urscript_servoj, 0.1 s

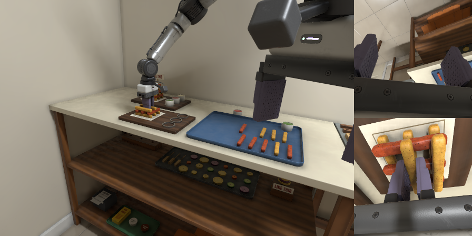R joints 36 57 -84 62 81 -41 -117, 389 -529 60, 0 1 -100, 81 58 0, 13. L joints 29 36 -44 105 46 -100 44, 461 229 266, 0 0 -100, 0 -100 0, 94. Torso joints 670. Base. Camera 680 353 346, -42 -84 -35, -90 44 4
servoj([0.6209, 0.9880, -1.4694, 1.0865, 1.4125, -0.7205, -2.0500]) # right
rq_move(220) # right
servoj([0.5084, 0.6363, -0.7645, 1.8241, 0.8066, -1.7402, 0.7729]) # left
rq_move(0) # left
set_torso([0.670])
set_base([0.000, 0.000, 0.0000])

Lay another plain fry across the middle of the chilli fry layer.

servoj([0.6199, 0.9857, -1.4686, 1.0829, 1.4125, -0.7189, -2.0505]) # right
rq_move(190) # right
set_base([0.000, 0.000, 0.0001])
